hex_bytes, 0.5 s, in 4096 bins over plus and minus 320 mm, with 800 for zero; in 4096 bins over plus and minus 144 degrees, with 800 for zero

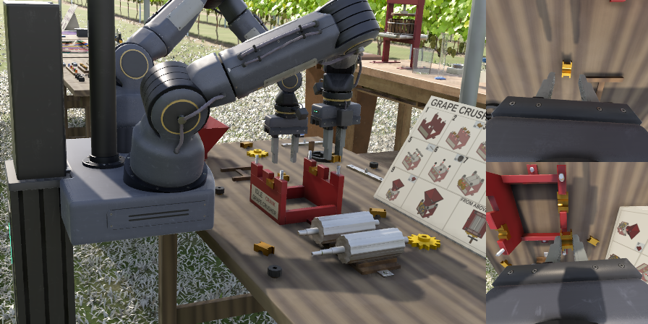R 229 377 1434, 1 100 0, 89 -1 46, 20. L 131 457 1672, 0 100 0, -95 0 -31, 44. Base. Camera 519, 1 27 96, 100 -4 0

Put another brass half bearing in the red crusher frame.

7FB7E08637FF807828FF77FE7FE80280080080098D800800800
